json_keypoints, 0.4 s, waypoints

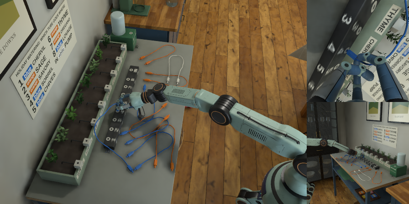R 865 -7 891, 79 44 -43, 39 20 90, 14, tips 0 27 105, 9 2 143, -9 2 143. Base. Camera 260 736 2072, 30 -56 -77, -88 -47 1
{"arm": {"points": [770.6, -59.3, 942.6, 858.6, -10.3, 875.2, 871.8, -3.6, 906.0], "thumb": [0.0, 27.3, 105.3], "index": [8.7, 2.1, 143.0], "middle": [-8.9, 1.9, 143.3]}, "base": [0.0, 0.0, 0.000]}

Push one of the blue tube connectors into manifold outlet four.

{"arm": {"points": [770.6, -59.0, 938.8, 861.1, -8.6, 877.4, 869.0, -4.6, 895.7], "thumb": [0.0, 27.2, 102.8], "index": [-5.0, -0.3, 135.6], "middle": [5.2, -0.9, 135.3]}}
